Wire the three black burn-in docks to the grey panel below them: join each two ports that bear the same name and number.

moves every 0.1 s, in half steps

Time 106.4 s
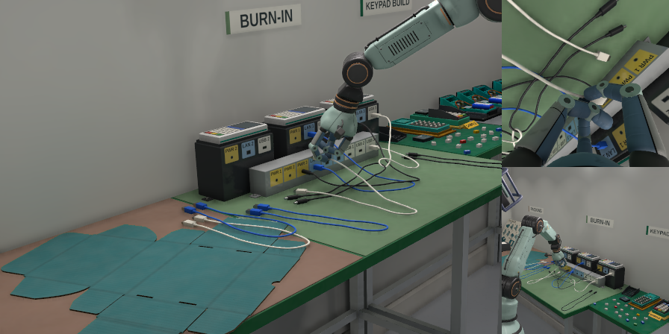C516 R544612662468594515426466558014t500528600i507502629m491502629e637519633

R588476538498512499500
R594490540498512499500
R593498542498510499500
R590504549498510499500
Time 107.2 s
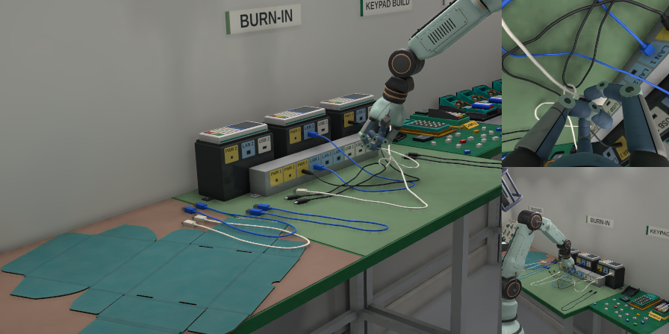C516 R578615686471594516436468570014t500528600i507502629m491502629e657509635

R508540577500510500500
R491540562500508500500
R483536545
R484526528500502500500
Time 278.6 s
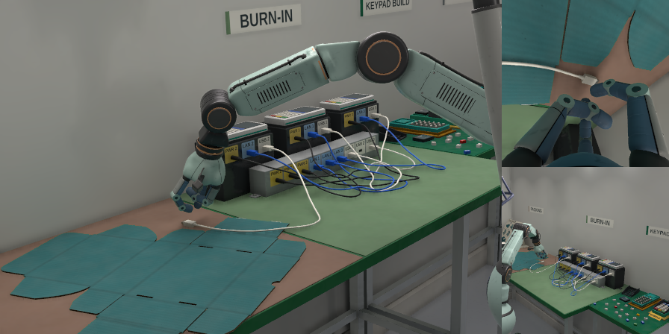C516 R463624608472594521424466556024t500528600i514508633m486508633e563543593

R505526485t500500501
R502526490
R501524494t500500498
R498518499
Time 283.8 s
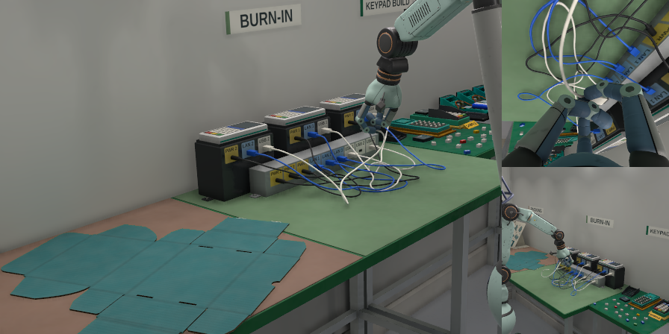C516 R577602679482595525433469567014t500528601i508502629m492502629e626503597

R558538583501504498500
R538554582501504498500
R520566578502504496500
R504570575502504496500
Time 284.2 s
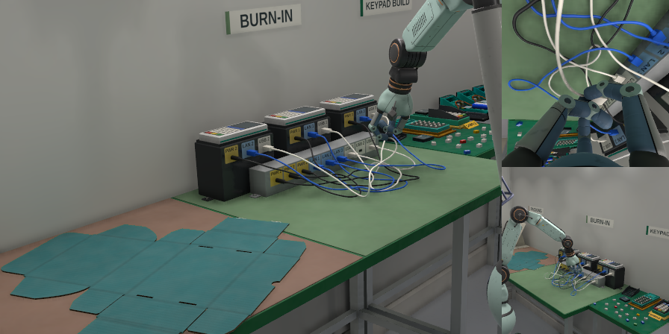C516 R587612697484595526434470569014t500528601i508502629m492502629e621507611

R491562562501504498500
R484552548
R483536532
R484522519
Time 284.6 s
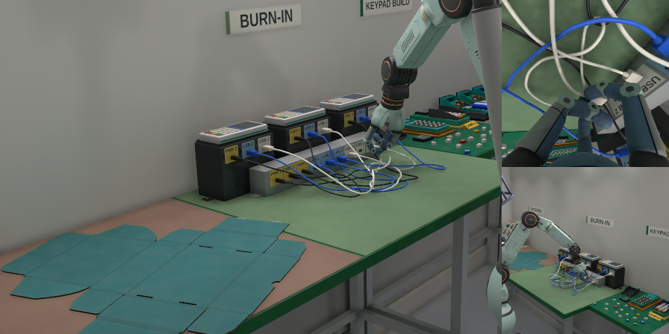C516 R585623708486595526435471570014t500528601i508502629m492502629e616514624

R489510508
R496504503
hold
hold
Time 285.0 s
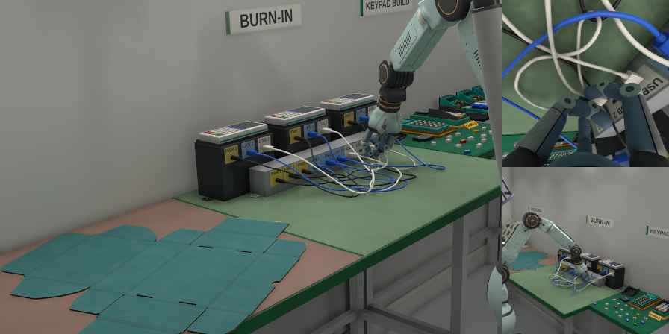C516 R583625709485595526435471570014t500528601i508502629m492502629e616515626

hold
hold
hold
R491502509496496494500
R483502516494492490500
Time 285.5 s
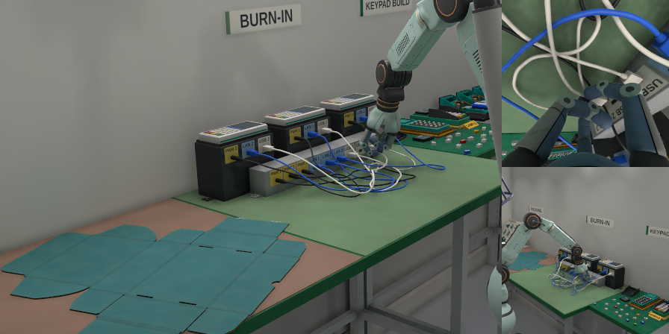C516 R582625710488596524433474570014t500528601i508502629m492502629e615516627

R482502516494494493500
R486502511
R491500509
R494500508
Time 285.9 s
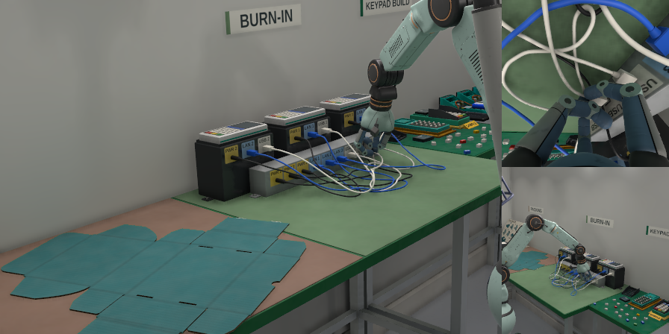C516 R580625712489597522431476569014t500528601i508502629m492502629e613519630

R496500505
R496500503
hold
hold
hold
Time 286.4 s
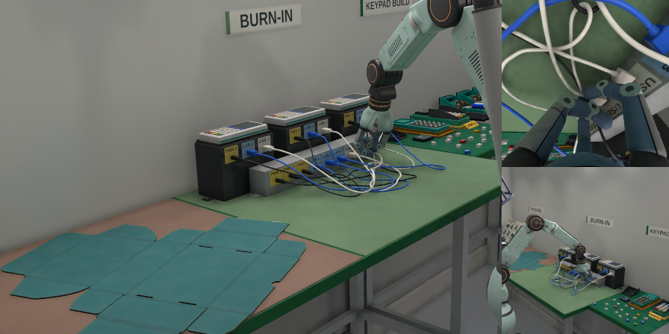C516 R579625713489597523431476569014t500528601i508501629m492501629e613519630

R496500505
R491500509
R490500511498498504500
R490500513499498506500
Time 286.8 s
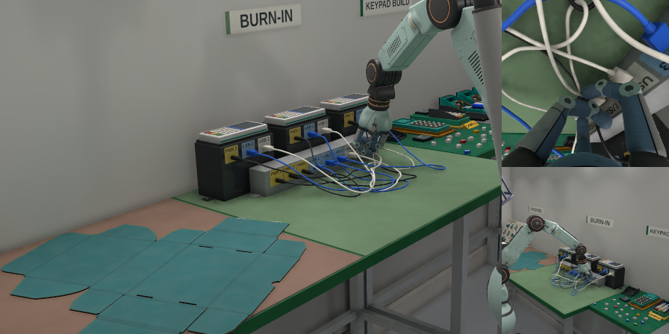C516 R578625714488597522431476568014t500528601i508499628m492499628e612520631

R489500515498500508500
R486500516498500508500
R486500516498498508500t500499498m506503498
R484502515498498508500
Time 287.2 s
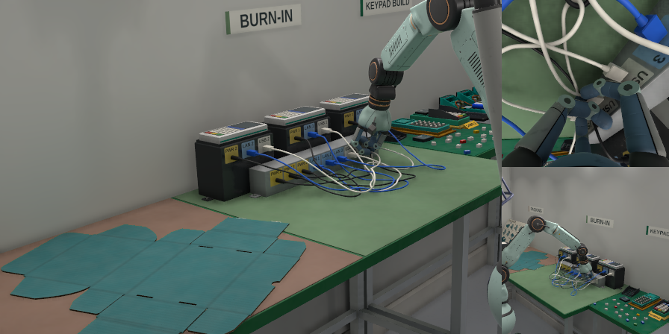C516 R577625715482596520432473568015t500527599i508496627m492496626e613521633

Rt500500499
Ri492507498
Ri496505500m507506500
Rt500501501
hold
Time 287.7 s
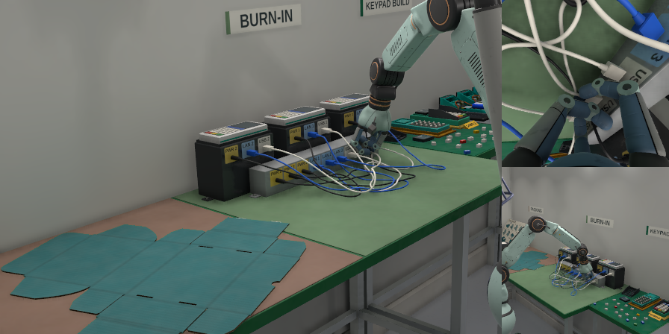C516 R576625716480596520432472568016t500528600i508494626m492494626e613521634

R496500505
R500500500
R504500497
R505500494t500499498
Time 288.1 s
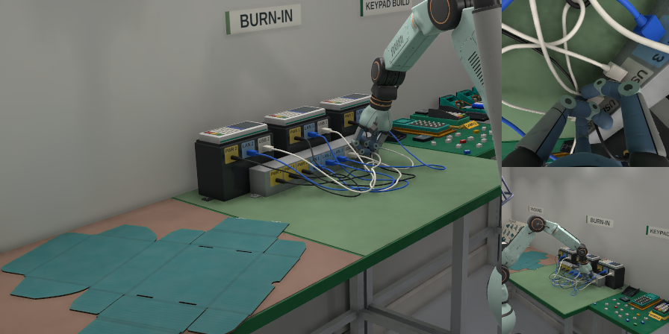C516 R577625715480596520432472568015t500528600i509498628m492497628e613521633

R506500492t500499499m505502498
R507500490i494501497
R505500494498500499500m506498496
Rt500500501i494499496
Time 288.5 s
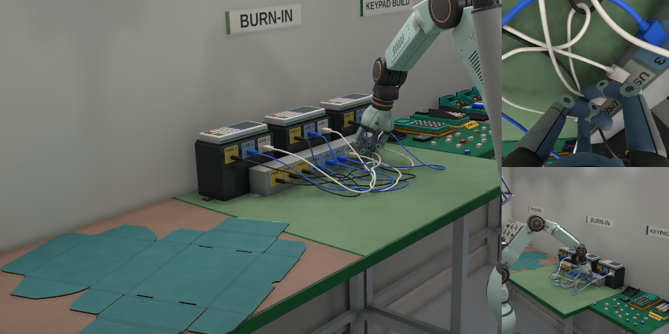C516 R578625714481596520432472568014t500527599i508502629m492501629e614520632

Ri494499496
hold
R504498497t500490515i502504504m498505504
R504488495t500464531i507508504m492509505
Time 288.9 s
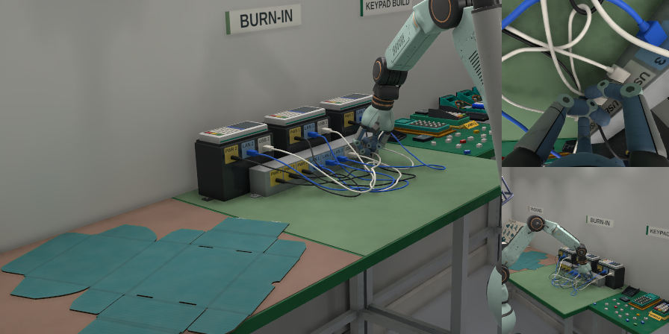C516 R578625714481596519432473568012t500522609i509504631m491503631e614520632

R506472492t500459528i508508503m491510504
R509446486502500501500t500470516
R510426478t500485505i501501500m499501500
R513414468503500504500t500495502i499499499
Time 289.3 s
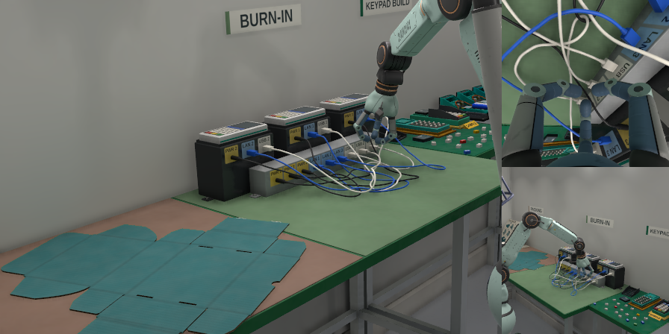C516 R580612710480596521432471568019t500485632i516510633m484510634e617515625

R513416464m502498499
R508446475
R502482492
R499500502
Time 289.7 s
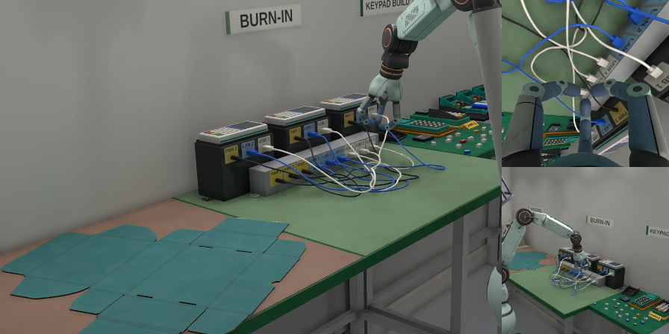C516 R582602706479595521433470568018t500484633i515509632m485509633e620510617

hold
R502494496t500494500i505502500m495503500
R503462479502502501500t500484501i515508503m485509503
R507426461t500481508i522512513m478512513
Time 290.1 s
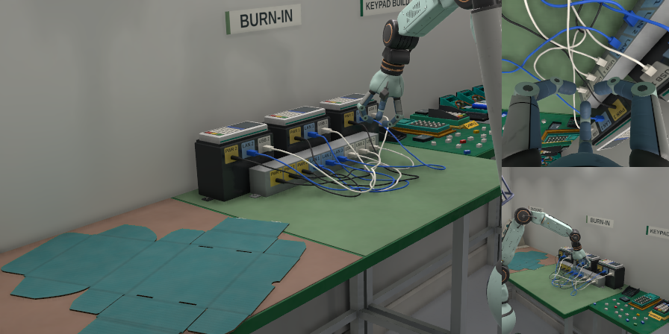C516 R582597703479595522433469568038t500473634i523513635m477514635e621509614

R511406450503500504500t500482512
R511410450i510506508
R509416453502500501500m497502502
R508420455502500501500
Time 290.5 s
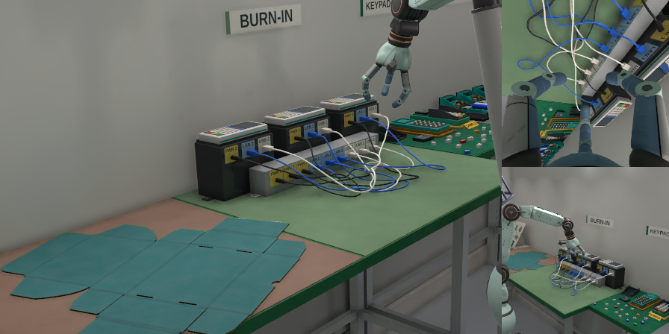C516 R584578692477594524434467567069t500459646i537521645m463521646e626503599

R509432462
R507446470499500502500t500498500
R505464480t500498500
R502476487500500500500
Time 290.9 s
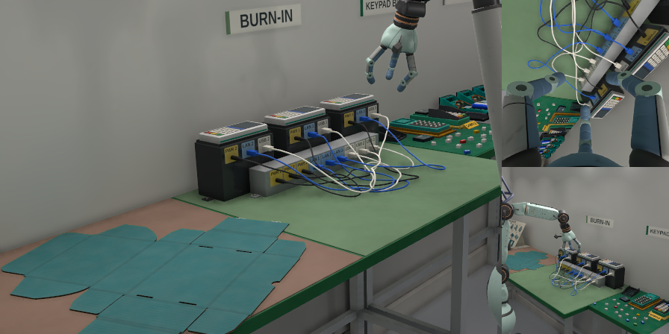C516 R586568686476594524434466567070t500457646i537522646m463521646e629502590

hold
hold
hold
R500500500
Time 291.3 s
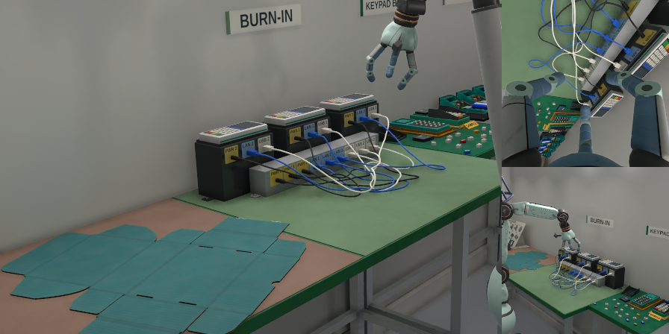C516 R586567686476594524434466567070t500457645i537521646m463521646e629502590

hold
hold
hold
hold
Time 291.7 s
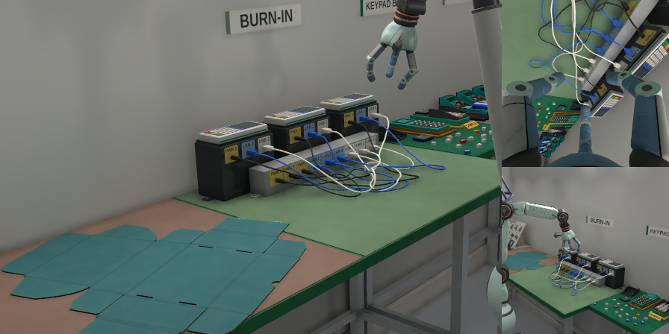C516 R586567686476594524434466567070t500457645i537521646m463521646e629502590

hold
hold
hold
hold
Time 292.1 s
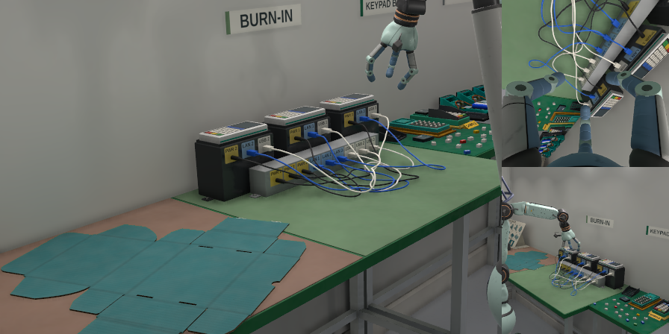C516 R586567686476594524434466567070t500457645i537521646m463521646e629502590

done
